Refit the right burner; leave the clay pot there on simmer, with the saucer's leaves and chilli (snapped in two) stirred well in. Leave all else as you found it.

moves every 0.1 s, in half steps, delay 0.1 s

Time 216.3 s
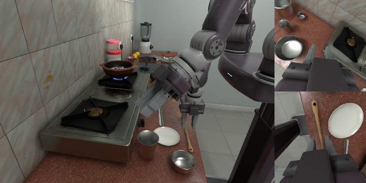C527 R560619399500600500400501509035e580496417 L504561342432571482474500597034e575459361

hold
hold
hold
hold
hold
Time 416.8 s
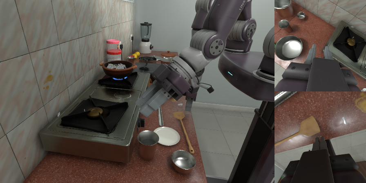C527 R573622439500600501529499596006e575495440 L504561342432571482475500597030e576459361

hold
hold
hold
hold
hold
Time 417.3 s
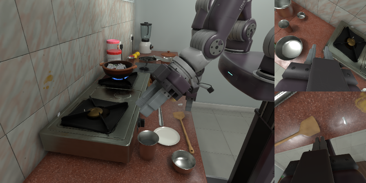C527 R573622439500600501529499596006e575495440 L504561342432571482475500597030e576459361

hold
hold
hold
hold
hold
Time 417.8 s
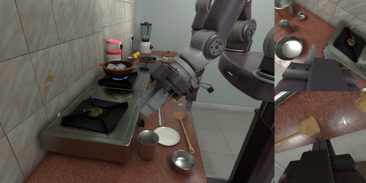C527 R573622439500600501529499596006e575495440 L504561342432571482475500597030e576459361

hold
hold
hold
hold
hold
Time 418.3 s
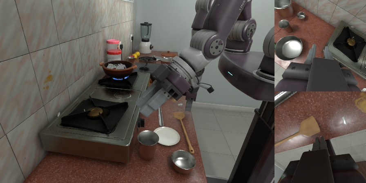C527 R573622439500600501529499596006e575495440 L504561342432571482475500597030e576459361

hold
hold
hold
hold
hold
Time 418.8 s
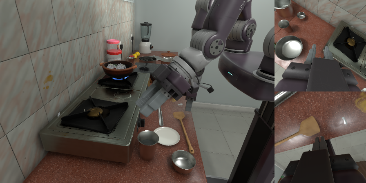C527 R573622439500600501529499596006e575495440 L504561342432571482475500597030e576459361

hold
hold
hold
hold
hold
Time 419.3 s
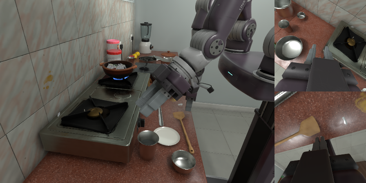C527 R573622439500600501529499596006e575495440 L504561342432571482475500597030e576459361

hold
hold
hold
hold
hold
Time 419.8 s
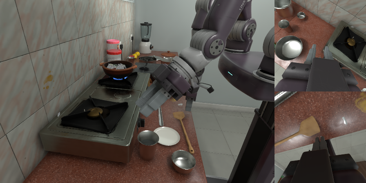C527 R573622439500600501529499596006e575495440 L504561342432571482475500597030e576459361

hold
hold
hold
hold
hold
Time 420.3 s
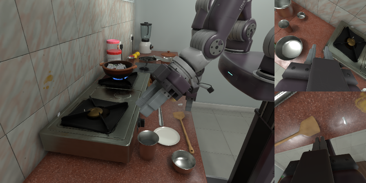C527 R573622439500600501529499596006e575495440 L504561342432571482475500597030e576459361

hold
hold
hold
hold
hold
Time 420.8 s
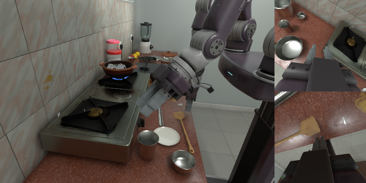C527 R573622439500600501529499596006e575495440 L504561342432571482475500597030e576459361

hold
hold
hold
hold
hold
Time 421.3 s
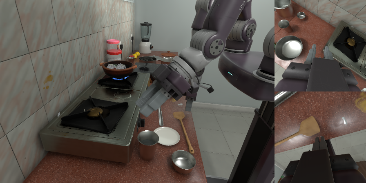C527 R573622439500600501529499596006e575495440 L504561342432571482475500597030e576459361

hold
hold
hold
hold
hold
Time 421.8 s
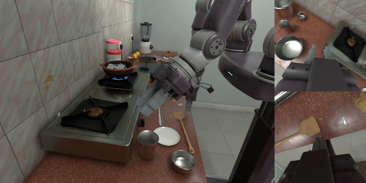C527 R573622439500600501529499596006e575495440 L504561342432571482475500597030e576459361

hold
hold
hold
hold
hold
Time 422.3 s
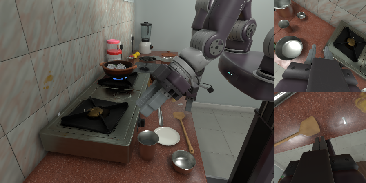C527 R573622439500600501529499596006e575495440 L504561342432571482475500597030e576459361

hold
hold
hold
hold
hold
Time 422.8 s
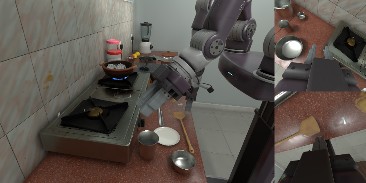C527 R573622439500600501529499596006e575495440 L504561342432571482475500597030e576459361

hold
hold
hold
hold
hold
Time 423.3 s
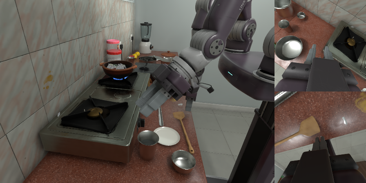C527 R573622439500600501529499596006e575495440 L504561342432571482475500597030e576459361

hold
hold
hold
hold
hold
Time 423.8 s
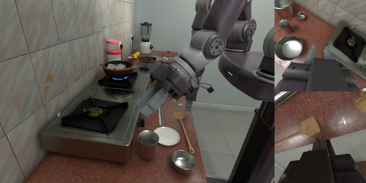C527 R573622439500600501529499596006e575495440 L504561342432571482475500597030e576459361

hold
hold
hold
hold
hold
